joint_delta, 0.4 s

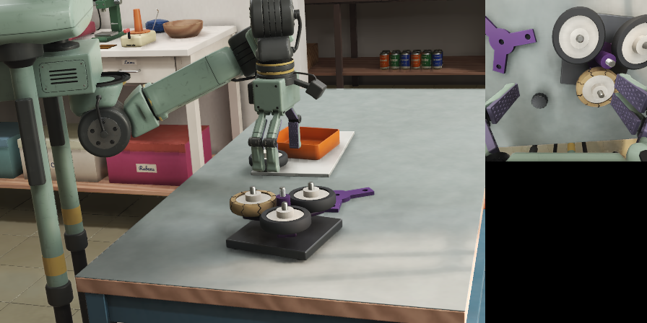R joints -3 111 72 91 68 106 -66, 561 -360 119, 0 0 -100, -49 -87 0, 120. Torso joints 554. Base. Camera 426 -1685 543, 5 95 -30, 99 -7 -7

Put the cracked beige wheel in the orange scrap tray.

R562505506516490484470500
